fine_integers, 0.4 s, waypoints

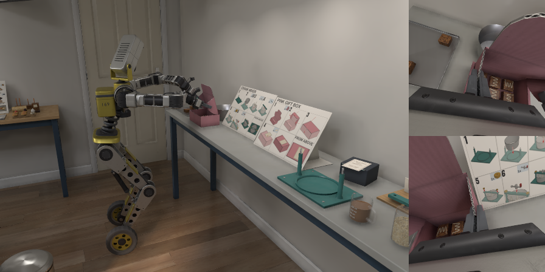R 607 -38 136, 91 10 -41, 11 -99 -2, 3. L 577 148 152, 70 15 -69, 23 -97 2, 2. Base. Camera 29 -2154 632, 23 92 -31, 97 -25 -1
60680,-3807,13578,-25730,-1233,-16680,302,57700,14791,15246,-28034,-3407,-11961,240,0,0,0

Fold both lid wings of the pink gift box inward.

59397,-4065,11685,-23189,-866,-19629,567,55875,14513,13534,-26216,-3316,-15339,0,9,-2,0
